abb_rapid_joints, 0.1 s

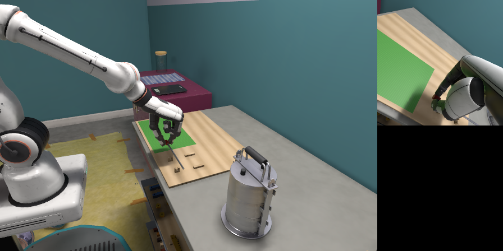R joints 2 -17 138 5 25 -23, 497 24 75, 1 0 -100, 100 9 1, 0, tips 21 50 176, 23 79 178, 9 63 91, -14 60 80, -31 59 73. Torso joints 374. Base. Camera 348 -704 508, 27 85 -45, 95 -30 0
MoveAbsJ [1.8,-17.0,138.4,5.3,25.1,-23.0], vmax, fine, tool0;
g_MoveTo 0.0;
Set_thumb [21.4,50.1,176.3];
Set_index [22.8,79.5,177.8];
Set_middle [9.2,62.9,90.6];
Set_ring [-14.4,59.8,80.1];
Set_little [-31.1,59.0,72.6];
Set_torso [373.8];
Set_base [0.0,0.0,0.0];

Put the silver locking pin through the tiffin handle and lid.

MoveAbsJ [3.3,-16.9,132.4,2.2,32.3,-24.8], vmax, fine, tool0;
Set_thumb [23.3,65.6,171.5];
Set_index [25.7,65.2,172.4];
Set_middle [9.2,64.4,89.2];
Set_ring [-14.8,60.4,80.0];
Set_little [-30.3,58.6,72.8];
